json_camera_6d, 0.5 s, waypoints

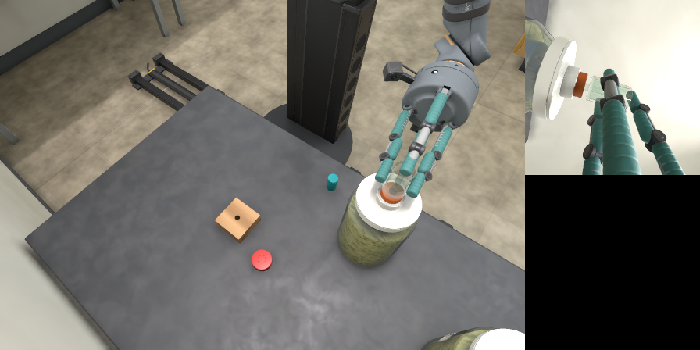R 199 1 472, -53 75 -40, 71 14 -69, 39. Camera 675, -6 -52 -85
{"arm": {"position": [0.199, 0.001, 0.472], "rotation": [0.460, 0.643, 0.612, 0.715, 0.140, -0.685], "gripper": 0.039}}

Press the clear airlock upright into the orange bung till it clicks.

{"arm": {"position": [0.200, 0.008, 0.483], "rotation": [0.460, 0.643, 0.612, 0.715, 0.141, -0.685], "gripper": 0.028}}
